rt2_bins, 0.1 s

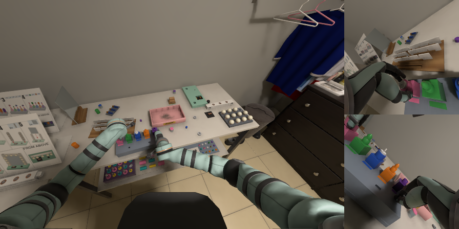R 467 88 55, 36 10 -93, 89 25 38, 0, tips 12 40 103, 20 41 105, 5 43 105. L 449 318 89, 1 0 -100, -53 -85 -1, 33, tips 12 -17 104, 20 -62 105, 6 -62 105. Base. Head 0 45. Camera 92 1 674, 68 0 -73, 0 -100 0

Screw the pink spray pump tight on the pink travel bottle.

0 128 128 128 128 128 128 255 128 128 128 128 128 128 128 128 128 128 128 128 128 128 128 173 128 126 128 128 130 128 128 130 128 128 128 128 128 128
